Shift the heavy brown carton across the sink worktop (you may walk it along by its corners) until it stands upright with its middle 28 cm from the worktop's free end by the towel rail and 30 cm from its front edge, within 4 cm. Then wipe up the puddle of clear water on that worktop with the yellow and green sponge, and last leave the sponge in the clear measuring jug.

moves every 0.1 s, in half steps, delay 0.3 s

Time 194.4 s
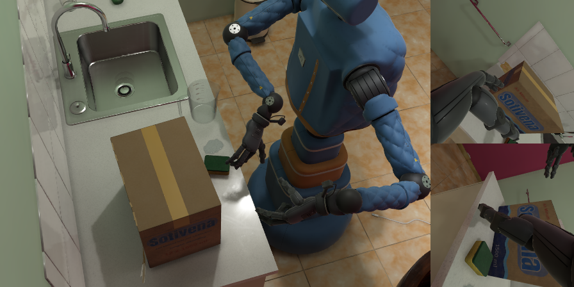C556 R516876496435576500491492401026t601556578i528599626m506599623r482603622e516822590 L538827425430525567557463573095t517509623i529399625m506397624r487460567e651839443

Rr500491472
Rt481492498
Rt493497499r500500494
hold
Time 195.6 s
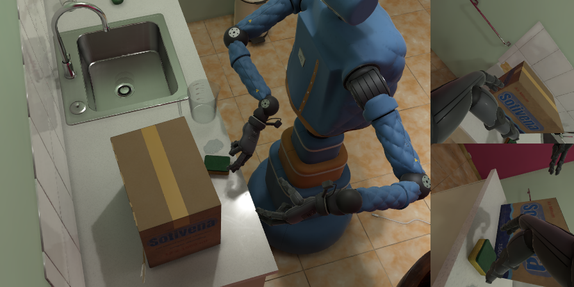C556 R512881496436576499492493401089t517496624i528600625m506602625r487540566e517829592 L538827425430525567557463573095t517509623i529399625m506397624r487460567e651839443

R494538504e523546506
R497534503m500501500e523540506
R498518504t500499500e514524502
R501504503
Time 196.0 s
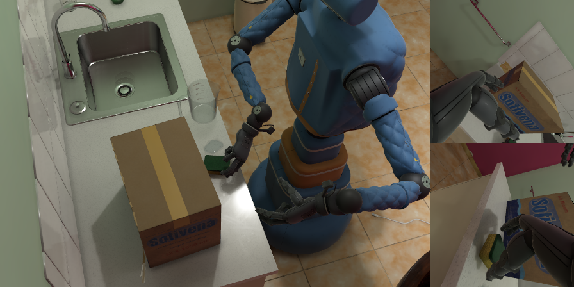C556 R508892496436577499492493401091t517493624i529601625m506601625r487540566e521842596 L538827425430525567557463573095t517509623i529399625m506397624r487460567e651839443

hold
hold
Rt500504500i500497500m500493500
Rt498509501i499488502m500485500
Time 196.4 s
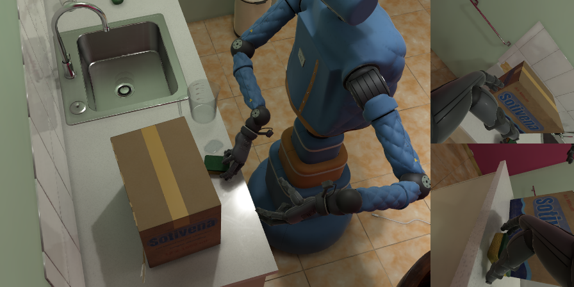C556 R507896496436576499492492401094t517492623i529601625m506602625r487540567e524848597 L538827425430525567557463573095t517509623i529399625m506397624r487460567e651839443

Rt497521503i499485503m500486501
Rt497512503i499485502m500489501
Rt498507501i499485501m500490501
Rt501509500i499485500m500489501
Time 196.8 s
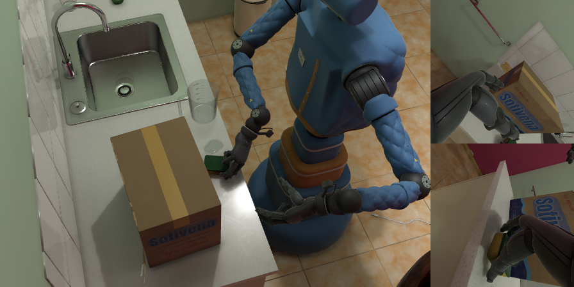C556 R507895496436576499492492401080t516497624i528595626m506592625r487540567e524848597 L538827425430525567557463573095t517509623i529399625m506397624r487460567e651839443

Rt501510500i499485499m500489500
Rt502513499m500489499
Rt502513499i499492499m500488499
Rt502514498i499493498m500489498
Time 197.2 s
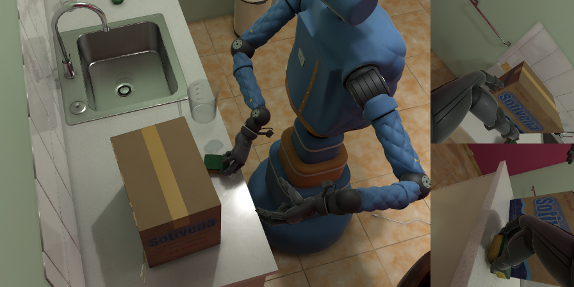C556 R507895496435576499492492401054t514509626i526578627m506580626r487540567e524848597 L538827425430525567557463573095t517509623i529399625m506397624r487460567e651839443

Rt502515498i499493498
hold
Ri499494499
Rm500495499
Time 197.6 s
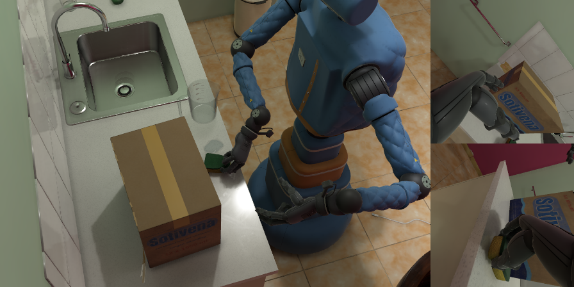C556 R507895496435576499492492401039t515516625i526572626m506571626r487540567e524848597 L538827425430525567557463573095t517509623i529399625m506397624r487460567e651839443

R502498505
R506500511
R508502521500498500500
R501502531
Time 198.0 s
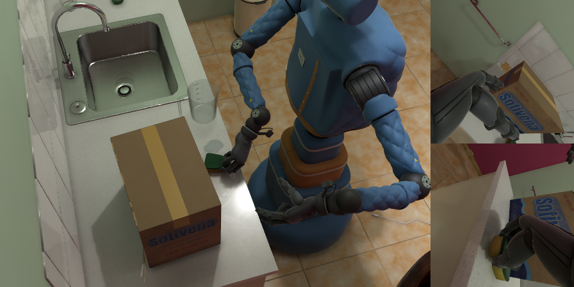C556 R507895496435576499492492401035t516519625i526570626m506570625r487540567e524848597 L538827425430525567557463573095t517509623i529399625m506397624r487460567e651839443

R491500538
R488500541
R488498541
R488498541
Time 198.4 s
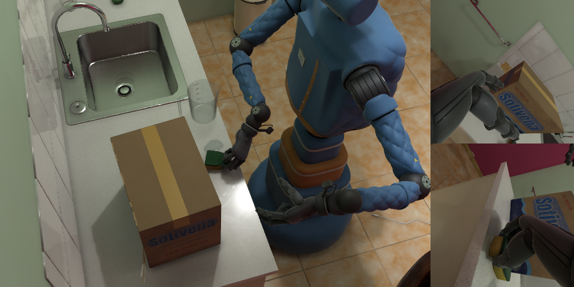C556 R508896500435576498493492401034t516519625i526570626m506570625r487540567e523849601 L538827425430525567557463573095t517509623i529399625m506397624r487460567e651839443

R488498541
R488498541
R488498541e487492534
R488498541
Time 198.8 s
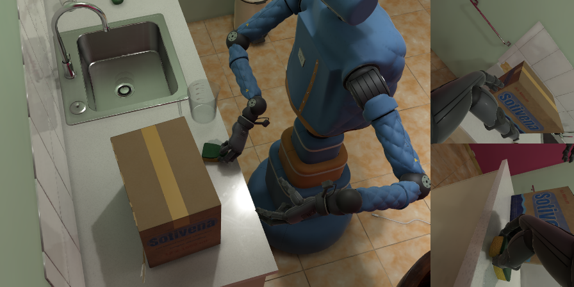C556 R505896508435576498493492401034t516519625i526570626m506570625r487540567e520849609 L538827425430525567557463573095t517509623i529399625m506397624r487460567e651839443

R488498541
R491498540
R493498539
R508498535
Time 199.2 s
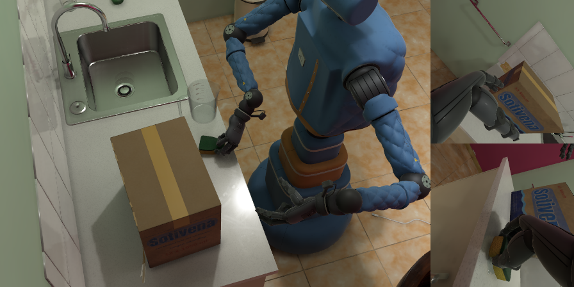C556 R502896518435576498493492401034t516519625i526570626m506570626r487540567e517848617 L538827425430525567557463573095t517509623i529399625m506397624r487460567e651839443

R524498524
R532498506
R531498490
R525498474
